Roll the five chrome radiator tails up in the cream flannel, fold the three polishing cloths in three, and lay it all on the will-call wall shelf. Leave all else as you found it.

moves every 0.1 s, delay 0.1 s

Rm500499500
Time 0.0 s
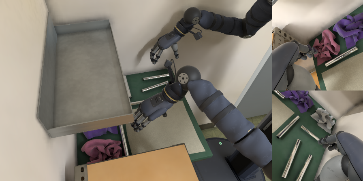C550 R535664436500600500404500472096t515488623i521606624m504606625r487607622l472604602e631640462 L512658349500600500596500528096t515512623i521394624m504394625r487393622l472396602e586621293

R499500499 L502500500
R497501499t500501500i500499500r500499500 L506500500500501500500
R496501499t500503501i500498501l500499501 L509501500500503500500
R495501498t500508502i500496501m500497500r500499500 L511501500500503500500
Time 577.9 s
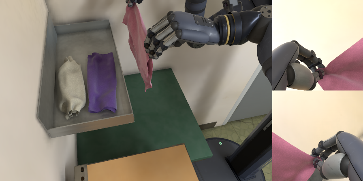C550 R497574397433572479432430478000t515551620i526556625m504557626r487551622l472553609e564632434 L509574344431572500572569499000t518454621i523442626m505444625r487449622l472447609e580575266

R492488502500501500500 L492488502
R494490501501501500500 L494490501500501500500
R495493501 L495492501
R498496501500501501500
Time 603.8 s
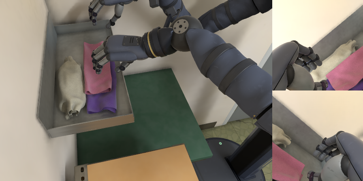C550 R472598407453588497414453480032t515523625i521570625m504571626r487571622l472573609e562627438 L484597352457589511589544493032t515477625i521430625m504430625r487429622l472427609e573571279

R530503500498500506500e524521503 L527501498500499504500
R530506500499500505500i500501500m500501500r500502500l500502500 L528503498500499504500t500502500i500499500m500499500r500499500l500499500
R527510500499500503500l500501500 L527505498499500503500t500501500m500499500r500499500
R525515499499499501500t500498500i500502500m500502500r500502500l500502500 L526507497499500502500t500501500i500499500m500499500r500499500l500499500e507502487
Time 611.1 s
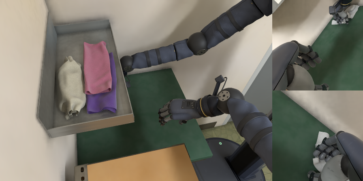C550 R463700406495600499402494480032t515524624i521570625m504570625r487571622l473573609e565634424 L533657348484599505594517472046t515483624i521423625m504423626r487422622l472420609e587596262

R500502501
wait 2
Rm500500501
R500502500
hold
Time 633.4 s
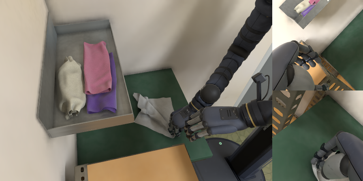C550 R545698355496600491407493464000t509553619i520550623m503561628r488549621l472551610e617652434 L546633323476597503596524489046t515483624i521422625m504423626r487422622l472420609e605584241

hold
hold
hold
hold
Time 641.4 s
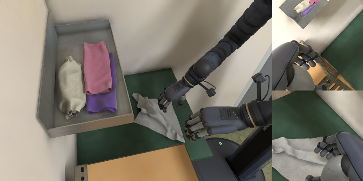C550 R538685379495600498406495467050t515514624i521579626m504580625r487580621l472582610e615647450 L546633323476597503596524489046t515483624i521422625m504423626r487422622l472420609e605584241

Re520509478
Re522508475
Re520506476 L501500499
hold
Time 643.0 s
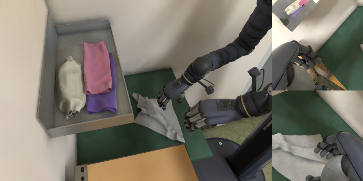C550 R538685383495600499406495467050t515514624i521579626m504580625r487580621l472582610e624650442 L548637333480598502597520486047t514484624i521422625m504422626r487422622l472420609e598587247

R499501511 L503516519499501497500
R499501511501500500500 L501520515499502497500
R499501510 L499524511
R499500510501500500500 L498526508500501498500t501501500m500499500
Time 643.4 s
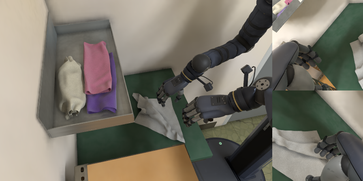C550 R537685388494600501406495467050t515514624i521579626m504580625r487580621l472582610e625648445 L550645341484599502597516484047t514484624i521422625m504422626r487421622l472419610e592591255

R499500510 L498526507500501497500
R499500510501500501500 L498526507500501497500e497511509
R499501511 L498527508500501498500e497511510
R499501511501500500500 L498527508499501498500t500501500i500499500r500499500l500499500e498513510
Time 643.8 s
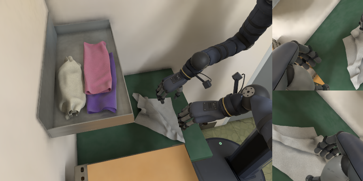C550 R537685392494600502406494467050t515514624i521579626m504580625r487580621l472582610e626647449 L549657344488599502598512483049t515485624i521422625m504421626r487421622l472419610e590598259

R499501511501500500500 L498527508499501497500e498513511
R499502510 L498527507500500497500e498512510
R500503509 L497527506500500498500
R500505508501500500500 L497527505
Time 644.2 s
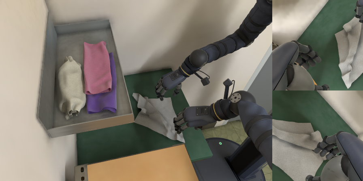C550 R536686397493600503406495467050t515514624i521579626m504580625r487580621l472582610e626645452 L548669348493600501598507482050t515485624i521421625m504421626r487420622l472418610e589603264

R500507507 L496526504500500499500
R501508507500500499500 L496526504500500499500
R501507506 L497525503500500499500e500510509
R501506506 L497522503500500499500
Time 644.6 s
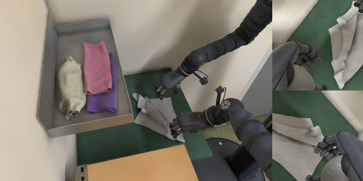C550 R537690401494600503406496467050t515514624i521579626m504580625r487580621l472582610e627644455 L546683350495600500598505481050t515485624i521421625m504421626r487420622l472418610e590610269

R501505505 L498518503
R500505504 L498515502
R500504503 L499512501500500500500
R500502502501500499500 L499509501
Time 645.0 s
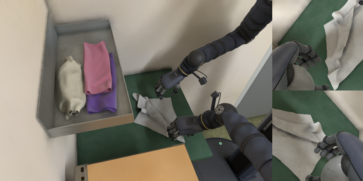C550 R537692403494600503406496467050t515514624i521579626m504580625r487580621l472582610e628644456 L545689351496600500598504481050t515485624i521421625m504421626r487420622l472418610e590613271

hold
R500500500500500500500 L500501501
hold
hold
R499503500499499500500m500499500 L499504500500501499500t500499500m500501500r500502500l500502500
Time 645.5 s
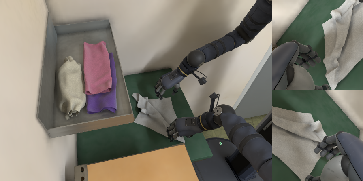C550 R537692403495600504406497467050t515514624i521579626m504580625r487580621l472582610e627644456 L545691351496600500598504481050t515485624i521421625m504421626r487420622l472418610e591615272

R498507500t500501500i500499500r500499500l501499499 L498508500500502499500t500494500i500503500m500502500r500504500l500504500
R497508500499499499500t500506500i500497500m500498500 L497509500500502500500t500496500m500503500l500502500
R497508499499498499500t500501500i500499500m500499500r500498500l500499500 L497509501500502500500t500494499i500504500m500503499r500504500l500504500
R497507500t500505500i500497500m500498500 L498509501500502499500t501485497i499509499m500506499e498500504
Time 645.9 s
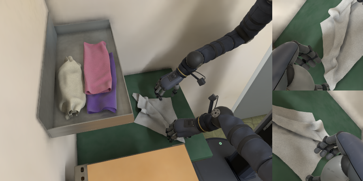C550 R536694403496600503406497466048t515516624i521578626m504579625r487579621l473580609e626643456 L544694351496600500598504479044t515482625i521423625m504423626r487424622l472421610e591615273

R498507500499499499500t500499500i500501500m500499500 L498509501500502499500t500498500i500501500m500501500e498499503
R499506500 L498507500500501500500t500492499i500505500m500503500e500501502
R500506500i500501500 L500506500t499507501i500498500m500500501e501503501
R500505500 L500505500i500499500
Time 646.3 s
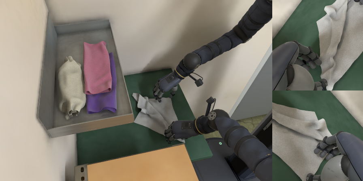C550 R535698403497600501407498464045t515517624i521577626m504577625r487578621l472580609e625643457 L543698351497600500597503476033t516474624i521427625m504426625r487426622l472424610e590616275

R500505500 L500505500m500499500
R500505500 L500505500
R500505500 L500504500
R500503500 L500503500
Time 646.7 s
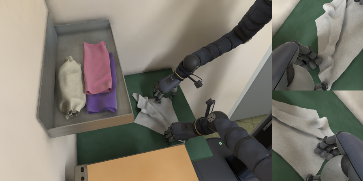C550 R535700403497600501407498464046t515517624i521577626m504577625r487578621l472580609e625644456 L543700351497600501597503477038t515479624i521427625m504427625r487426622l472424610e591617275

hold
hold
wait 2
R500501500 L500502500
R500502500 L500503500
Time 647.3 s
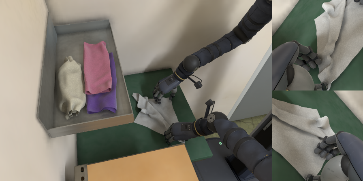C550 R535701403497600501407497464046t515517624i521577626m504577625r487578621l472580609e625644456 L543701351497600501597503477038t515479624i521427625m504426625r487426622l472424610e591618276

L500503500
L501504500
R500501500 L501505500t501500501
L500505499
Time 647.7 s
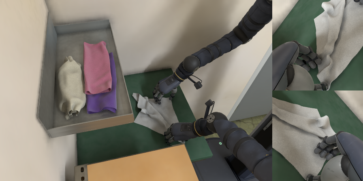C550 R535701403497600501407497464046t515517624i521577626m504577625r487578621l472580609e625644456 L543702352497600501597503476038t514479624i521427625m504426625r487426622l472424610e591618276

R499502500
Rt500499500 L500504499t503501501
hold
L500504499
hold
Lt503502500
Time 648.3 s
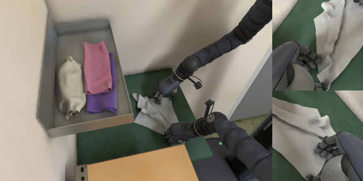C550 R535701403497600501407498464046t515516624i521577626m504577625r487578621l472580609e625644456 L543701352498600500597502476038t514479624i521427625m504426625r487426622l472424610e591618276

hold
Lt504502500
R501502500t501503500i500498500m500499500r500493500l500493500 L501504499t502497500i500501500m500501500r500506500l500505500
R502501501500500501500t501509499i500494499m500497499 L502504499t502491499i500504500m500502500
R502501501t502519497i500490498m500495499 L503504499500500501500t502482496i500509498m500505499
R502502501t503528493i499485497m500492498r500497500l500497500 L502504499t503472492i500514497m500507498l501502500
R501502501t503530490i499484496m500490498r500497500l500497500 L500503499501500501500t504471490i499513496m500508497r500502500l501503500
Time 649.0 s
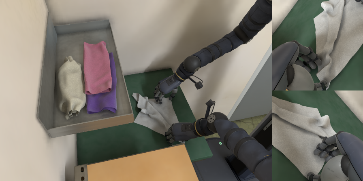C550 R536701403496600501407497464034t515524623i521571625m504574625r487571621l472574609e626644456 L544702351497600500597503476031t514475624i521431625m504429625r487432622l472429610e591618276

R501501501t501517494m500491498r500495500l500495500 L500502499501500501500t502482494i499509498m500507499r500503500l500504500
R502500501500499501500t498481506i501507503m500501502r500499500l500499500 L503502499t500495499m500505500r500505500l500505500
R503501501m500503502 Lt500500501i500504500l500504500
R503501501t498482506i501506503m500501502r500499500l500499500 L503503498t500500501i500505499r500504500l500504500
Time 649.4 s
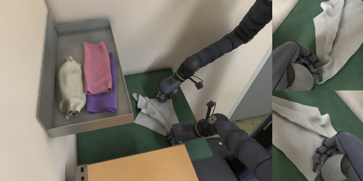C550 R536702404496600501407496464002t517545618i520560623m504565623r487567621l472570610e627643457 L544702351496600501597504476000t517453618i520439623m504437623r487435622l472433610e592619275

R503502501t499491503i500503501r500499500 L503503498500500500500t500502502i500505500r500504500l500504500
R503503501500500500500t499493502 L503504499t499505503i500503500m500501501
Rt499491502 L503504499t499507503i500502500m500500501
Rt499490502 Lt499507503r500502500l500502500
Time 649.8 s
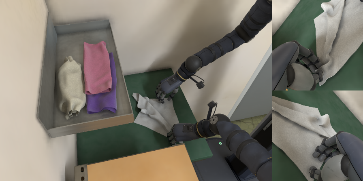C550 R537702404494600501407495463019t515533623i521567625m504566625r487567621l472569610e628643457 L545702351495600502597505476003t516456620i520438624m504439624r487440622l472438610e593620275

Rt499489503i500499500 Lt500506502i500501500
Rt499488503 Lt500505502
Rt499487503 Lt500506502i500501501m500499501
Rt499487502
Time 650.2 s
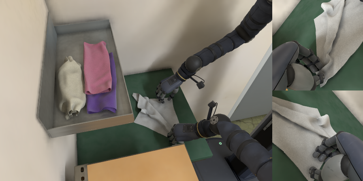C550 R537701404494600501407495463019t515532624i521566625m504566625r487567621l472569610e628643457 L545702351495600502597505476007t516460622i520438625m504438624r487442622l472440610e593620275

Rt499486502 L503504499t500504501i500501500m500500501r500501500l500501500
Rt499486502 L503504499m500501500
Rt499486502 L502503499t500499500i500504499m500502499r500502500l500501500
Rt500485502 Lt500493498i500507498m500504498
Lt501488496i500510497m500504498
Rt500484502
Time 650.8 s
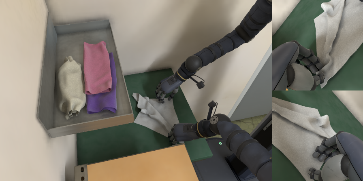C550 R537701403494600501407495463021t515529624i521566625m504566625r487567621l472569610e628643457 L545702351495600502597505476000t516456621i521440624m504441624r487444622l472441610e593620274

L502502499499500500500t502485493i500512496m500504498l500501500
Rt499484501 Lt502482491i500514495m501506498
Lt503480489i499516494m501507498
L502502500t503479489r500501500l500501500
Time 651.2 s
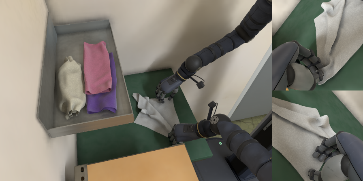C550 R537701403494600501407495463024t515527625i521566625m504566625r487567621l472569610e628643457 L545702351495600501597506476000t517454621i521441624m504442624r487444622l472442610e593620275

Li499517494m500507498
Lt503478488r500502500l500502500
Rt500493501i500499500r500497500l500498500 Li499518493m500507497
Rt501504499i500497499m500499499r500493500l500494500 Lt502477488i498519493r500502500l501502500
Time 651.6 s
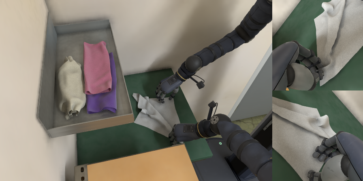C550 R537701403494600501407495463026t515525624i521566625m504566625r487567621l472569610e628643457 L545702351495600501597506476000t517454621i522441625m504444624r487445622l472443610e593620274

Rt501508498i500495499m500498499
Rt501508499
Rt501506499 L501502499t503477487m501507497l500501500
Rl501499500 Li500520492r500501500
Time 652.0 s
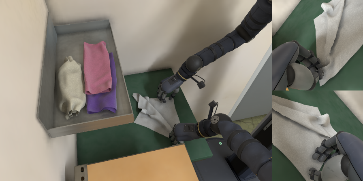C550 R538702404495600501407496463018t515530623i521561624m504564624r487560621l472563610e628643457 L545702351494600501597506476000t517453621i520440625m504445624r487447622l473445610e593620275

Rt500502500m500499501r500499500l501498500
Rt500501500i500501500 Lt502476487
Rr500499500
Rt501497501i500505501m500503500r500507500l500507500 Li496520492l500501500
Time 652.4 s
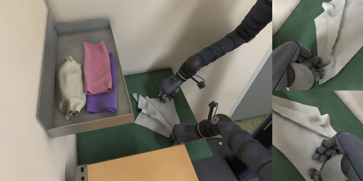C550 R538702404495600501407496463018t514530623i521561624m504564625r487559621l473561610e628643457 L545702350494600501597506477000t519453621i524441625m505450621r487448622l473445610e593620274

R499500500t501496501i500506501m500504500r500509500 Lr500501500
Rt501495501r500507500l500507500 Li497521492
R499500500499501500500t501494501i500503500m500503500r500504500l500505500 Lm500501500
R500498500t500495501
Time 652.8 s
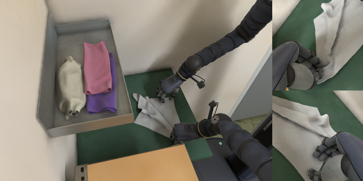C550 R538701404495600501407496463025t515527624i521567625m504567625r487568621l473569610e628643457 L545702351495600501597505476000t517453621i522441626m505452621r487448622l472446610e593620274

R500496500499500500500t500494501i500503500m500503500r500503500l500504500 Lt502475486
R499496500499500500500t500497500i500503500r500503500 Li497521491m500501500r500501500l500501500
Ri500503500m500503500r500503500l500503500
R498500500t500499499i500503500m500503500r500503500l500503500 Li498522491
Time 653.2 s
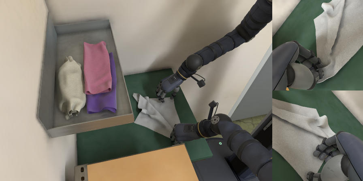C550 R538700404495600500407495464034t515521625i521570625m504570625r487571621l473573610e628643458 L546702351495600501597505476000t516453621i520440626m505452621r487449622l472447610e593620274

R498500499i500503500m500503500r500503500
R498500498499500499500t500497500i500504500m500504500r500504500l500504500
hold
R499500500t500495500i500505500m500505500r500505500l500505500
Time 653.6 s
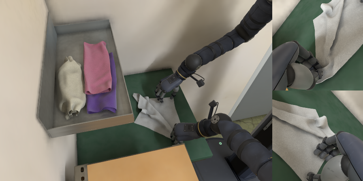C550 R537700404496600499407495464040t515520624i521574625m504575625r487575622l473577610e627643458 L546702351495600501597505476000t515452621i517440626m505453621r487449622l472447610e593620275

R499499500t500497500i500503500m500502500r500503500l500503500
R498499499t500495500i500505500m500505500r500505500l500505500
Rt500497500i500502500m500502500r500502500l500502499
Rt500494500i500505500m500505500r500505500l500505499
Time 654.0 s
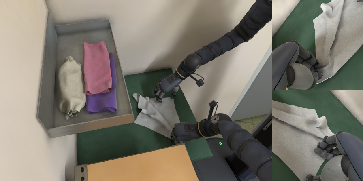C550 R536700403496600499407496464049t515515624i521579625m504579625r487580622l473582610e627643458 L546702351495600501597505476000t515452621i517440626m505453621r487449622l472447610e593620274

R499500499499500500500t500496500
Rl500503500
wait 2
R499501499
R498503499501500500500
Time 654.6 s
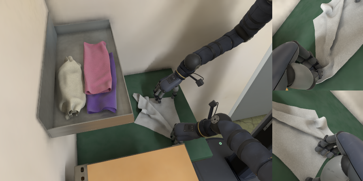C550 R536700403496600498407495464057t515511624i521583625m504583625r487584621l473586609e627643458 L546702351495600501597505476000t515452621i517440626m505453621r487449622l472447610e593620274

R498503499
R499503499
R500502499500499500500
hold
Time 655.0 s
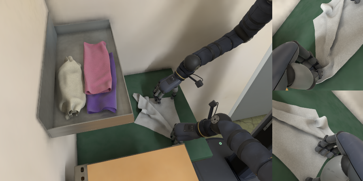C550 R536701403496600498407496464057t515511624i521583625m504583625r487584621l473586609e626643457 L546702351495600501597505476000t515452621i517440626m505453621r487449622l472447610e593620274

hold
hold
R499501500
R499502500
R499502499
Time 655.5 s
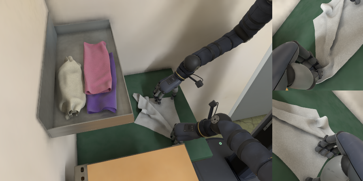C550 R536701403496600498407496463057t515511624i521583625m504583625r487584621l473586609e626643458 L546702351495600501597505476000t515452621i517440626m505453621r487449622l472447610e593620274

R500502499
hold
R500503500
hold
R500503500
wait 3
Rt501504500i500498500m500499500r500494500l500494500
R501503500t501509500i500496500m500498500
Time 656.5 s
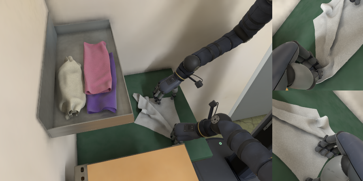C550 R536701403496600499407496463058t515510624i521583625m504583625r487584622l473586609e626643457 L546702351495600501597505476000t515452621i517440626m505453621r487449622l472447610e593620275

Rt501504500i500499500m500499500l500495500
R501503501t501512500i500495500m500497500r500497500l500498500
R500503501500500501500t501502500i500499500m500499500l500498500
R500503500t501510500i500495500m500497500r500497500l500497500
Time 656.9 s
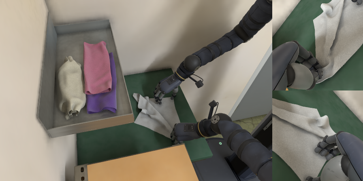C550 R536701403496600499407496463052t515513624i521579625m504581625r487577622l473579609e626643457 L546702351495600501597505476000t515452621i517440626m505453621r487449622l472447610e593620275

R500503500t500499500i500498500m500497500r501500500l500499500
R501503500499500501500t501508500i500496500m500498500r500497500l500497500
Rt501517498i500492499m500496499r500497500l500497500
R501503501t501503500i500499500m500499500r500498500l500498500
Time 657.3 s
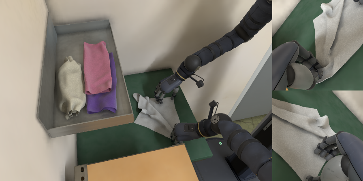C550 R537701403495600498407495463047t514514625i521575625m504578625r488575622l473576609e627643458 L546702351495600501597505476000t515452621i517440626m505453621r487449622l472447610e593620275

Rt501512498i500496499m500496499r500496500l500497500
R499503500500500502500t501500500i500502500m500498500r500501500l500501500
R500503500i500499500m500496500r500499500l500499500
R501503500t500506499i500499500m500500501r500498500l500497500
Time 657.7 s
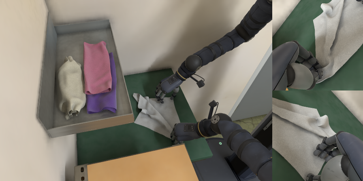C550 R537701404494600498407494463040t515518624i521572625m504574625r488573622l473575609e628643458 L546702351495600501597505476000t515452621i517440626m505453621r487449622l472447610e593620275

Rt501516497i500493499m500498499r500496500
Rt500502500i500501500m501500500r500498500l500498500
R499502500499500501500t501512499i500496500m500496500r500497500l500497500
Rt500496501i500503501m500499501r500502500l500502500
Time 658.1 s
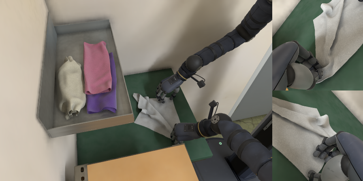C550 R538701404494600498407494463032t515524623i521569625m504573625r488570622l472571609e628642458 L546702351495600501597505476000t515452621i517440626m505453621r487449622l472447610e593620275

Rt500502500i500499500m499500500r500498500l500498500
R499502499500501500500t500498501i500503501m500500501r500503500l500503500
R499503499501501499500m501500500
R499503500501500498500m500499500
